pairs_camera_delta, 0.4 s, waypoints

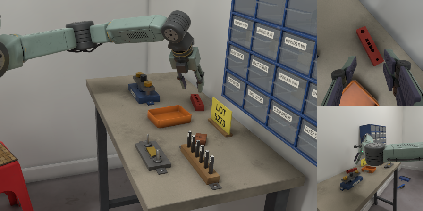R 112 -73 1197, 26 62 74, 92 7 -38, 47. Base. Camera 508, 3 -92 -40

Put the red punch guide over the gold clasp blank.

position x=+19 y=-3 z=+36 rotation rx=+0.3 ry=-17.5 rz=-1.5 | base forward=+0 left=+0 turn_left=+0.0
